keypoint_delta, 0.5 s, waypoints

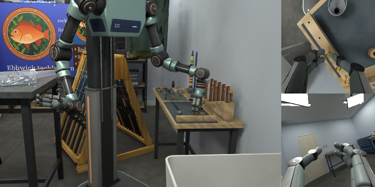R -439 270 1069, -35 -45 -82, -93 27 24, 31, tips 0 -25 145, 12 23 147, -12 23 147. L 353 435 1432, -11 99 -11, 54 15 83, 17, tips 0 18 145, 12 -16 147, -12 -16 147. Base. Camera 496, 0 22 97, 100 -1 0

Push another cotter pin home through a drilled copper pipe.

R500500500504499499496501501i500500500m500500500 L499500500498499492508502508t500495500i500505500m500505500
